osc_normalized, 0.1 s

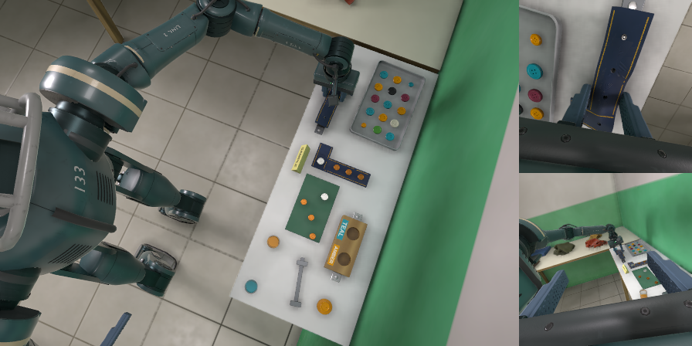R 337 -130 1173, 13 99 -8, 99 -13 -3, 110. L 471 567 837, 14 1 -99, -99 0 -14, 40. Base. Camera 448 52 1847, -8 21 -97, 92 38 0

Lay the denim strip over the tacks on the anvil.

[0.000, 0.000, 0.000, 0.000, 0.000, 0.000, -1.00, 0.004, 0.001, -0.002, -0.006, 0.025, -0.001, 0.27, 0.000, 0.000, 0.000]
